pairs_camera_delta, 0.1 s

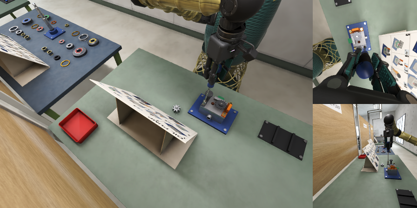R 200 -102 509, 9 52 85, -90 40 -16, 31. Base. Camera 674, -8 -52 -85

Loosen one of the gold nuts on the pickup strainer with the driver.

position x=+0 y=+0 z=+0 rotation rx=+0.1 ry=-0.5 rz=+0.2 grip=-31 | base forward=+0 left=+0 turn_left=+0.0
